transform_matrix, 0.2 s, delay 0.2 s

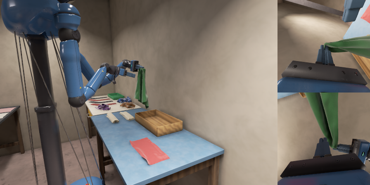R 504 -52 465, 95 0 -31, 0 100 0, 1. L 598 -4 518, 33 -92 -21, -7 19 -98, 2. Base. Camera 92 -1197 541, 36 92 -17, 93 -37 -4
right matrix: -0.309 -0.002 0.951 0.504 0.000 1.000 0.003 -0.052 -0.951 0.001 -0.309 0.465; gripper: 0.001
left matrix: -0.942 -0.071 0.328 0.598 -0.336 0.194 -0.922 -0.004 0.002 -0.978 -0.206 0.518; gripper: 0.002
base: 0.000 0.000 0.000

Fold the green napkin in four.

right matrix: -0.309 -0.001 0.951 0.504 0.001 1.000 0.001 -0.052 -0.951 0.002 -0.309 0.465; gripper: 0.016
left matrix: -0.942 -0.070 0.328 0.598 -0.336 0.195 -0.921 -0.004 0.001 -0.978 -0.207 0.518; gripper: 0.003
